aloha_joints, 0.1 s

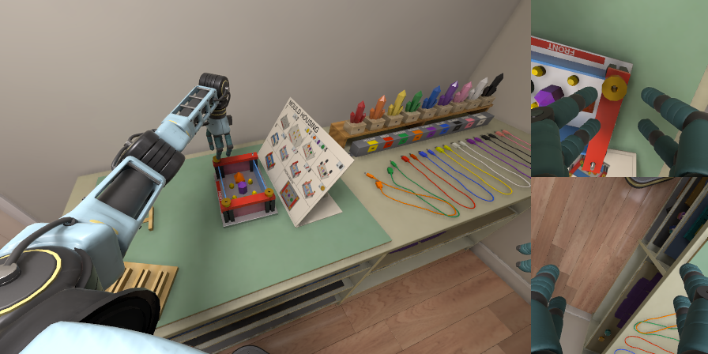R joints -25 119 31 108 116 -85 -46, 431 -340 274, 0 0 -100, 24 97 0, 112, tips 19 -66 131, 19 66 131, -19 66 131, -19 -66 131. L joints 72 34 -40 36 -135 102 49, 585 450 142, -8 5 -100, 52 85 0, 41, tips 19 28 131, 19 -29 132, -19 -28 131, -19 28 131. Torso joints 701. Base. Head 27 45. Camera 127 36 603, 63 32 -71, 45 -89 0
[1.252, 0.592, -0.690, 0.623, -2.357, 1.787, 0.860, 0.37, 0.019, 0.028, 0.131, 0.019, -0.029, 0.132, -0.019, -0.028, 0.131, -0.019, 0.028, 0.131, -0.429, 2.071, 0.533, 1.879, 2.018, -1.482, -0.804, 1.00, 0.019, -0.066, 0.131, 0.019, 0.066, 0.131, -0.019, 0.066, 0.131, -0.019, -0.066, 0.131, 0.701, 0.000, 0.000, 0.000, 0.466, 0.786]

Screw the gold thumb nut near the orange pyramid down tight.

[1.166, 0.653, -0.606, 0.761, -2.321, 1.780, 1.210, 0.37, 0.019, 0.029, 0.131, 0.019, -0.029, 0.132, -0.019, -0.028, 0.131, -0.019, 0.027, 0.131, -0.430, 2.071, 0.533, 1.878, 2.018, -1.482, -0.804, 1.00, 0.019, -0.066, 0.131, 0.019, 0.066, 0.131, -0.019, 0.066, 0.131, -0.019, -0.066, 0.131, 0.701, 0.000, 0.000, 0.000, 0.466, 0.786]
